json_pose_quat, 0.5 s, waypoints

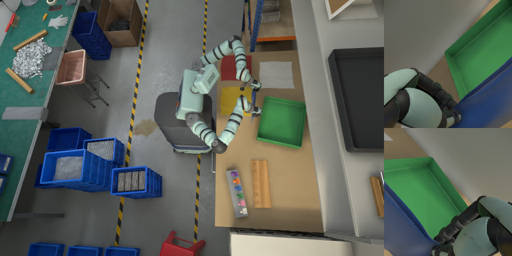R 536 -163 199, 0 0 -100, 100 0 0, 0, tips 13 26 104, 18 37 104, 4 38 104. L 538 19 199, 1 0 -100, -100 0 -1, 0, tips 14 -35 103, 16 -48 105, 5 -45 104. Base. Camera 343 -806 1592, -15 36 -92, 99 7 -13
{"right": {"position": [0.536, -0.163, 0.199], "rotation": [0.001, 0.707, 0.707, -0.001], "gripper": 0.000, "thumb": [0.013, 0.026, 0.104], "index": [0.018, 0.037, 0.104], "middle": [0.004, 0.038, 0.104]}, "left": {"position": [0.538, 0.019, 0.199], "rotation": [0.002, -0.707, 0.708, -0.002], "gripper": 0.000, "thumb": [0.014, -0.035, 0.103], "index": [0.016, -0.048, 0.105], "middle": [0.005, -0.045, 0.104]}, "base": [0.000, 0.000, 0.000]}

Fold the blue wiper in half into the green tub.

{"right": {"position": [0.533, -0.168, 0.199], "rotation": [0.000, 0.707, 0.707, 0.001], "thumb": [0.017, 0.059, 0.088], "index": [0.014, 0.017, 0.091], "middle": [0.005, 0.028, 0.098]}, "left": {"position": [0.536, 0.013, 0.200], "rotation": [0.005, -0.707, 0.708, -0.001], "thumb": [0.017, -0.063, 0.088], "index": [0.016, -0.029, 0.095], "middle": [0.004, -0.037, 0.100]}, "base": [0.006, 0.012, -0.062]}
